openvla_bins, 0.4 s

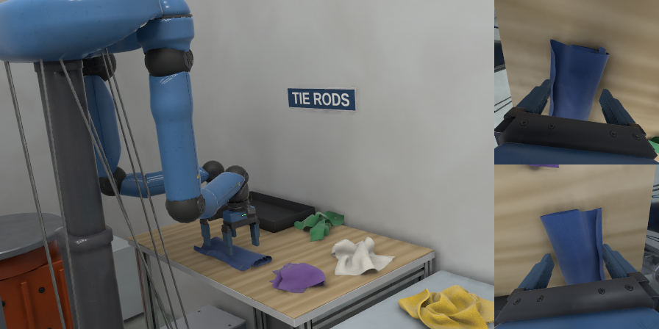R -14 257 1803, 9 97 21, -80 20 -56, 92. L -89 241 1902, 9 97 22, 79 -20 57, 92. Base. Camera 1544, -9 -97 -22

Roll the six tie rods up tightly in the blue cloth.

127 128 127 128 128 128 210 126 128 127 128 128 128 209 128 128 128
